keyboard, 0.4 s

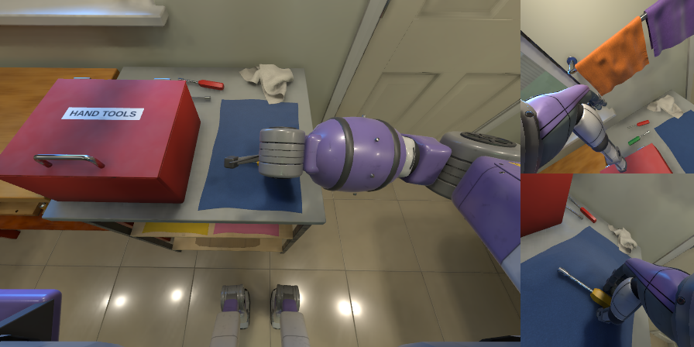R 22 443 272, 0 100 0, 4 0 100, 36, tips 15 22 124, 21 73 126, 4 72 125, -12 73 122. L -215 -70 398, 0 100 0, 0 0 -100, 96, tips 15 12 123, 21 -106 124, 4 -106 125, -13 -107 122. Base. Head 0 62. Camera 1316, 0 88 47, 100 0 0

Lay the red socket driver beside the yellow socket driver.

R> d3 r27 s1
